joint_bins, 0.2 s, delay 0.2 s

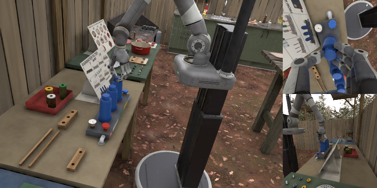R joints 21 28 10 124 -18 32 -160, 486 -89 215, 0 0 -100, -85 52 0, 36, tips 0 -30 176, 30 21 177, 0 30 179, -30 21 177. Torso joints 932. Base. Camera 476 1195 813, -10 -87 -48, -99 5 12

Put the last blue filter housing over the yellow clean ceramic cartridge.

128 128 128 128 128 128 128 35 128 128 128 128 128 128 128 128 128 128 128 128 128 128 128 128
